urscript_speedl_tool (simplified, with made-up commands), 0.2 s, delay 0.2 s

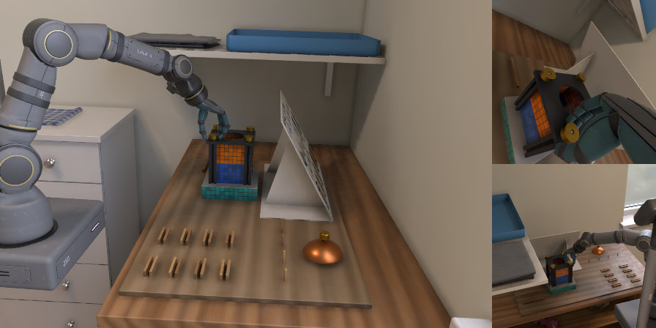R -83 351 1198, -1 100 -1, 89 1 46, 29, tips 13 18 104, 20 60 105, 6 60 105. Base. Camera 1344, 1 34 94, 100 -3 0

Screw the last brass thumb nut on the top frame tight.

speedl(in_tool([-0.002, 0.002, -0.005, 0.02, 0.01, -1.94]), a=5)
rq_move(158)
set_thumb([0.000, 0.000, 0.000])
set_index([0.000, 0.000, 0.000])
set_middle([0.000, 0.000, 0.000])
set_base([0.000, 0.000, 0.00])
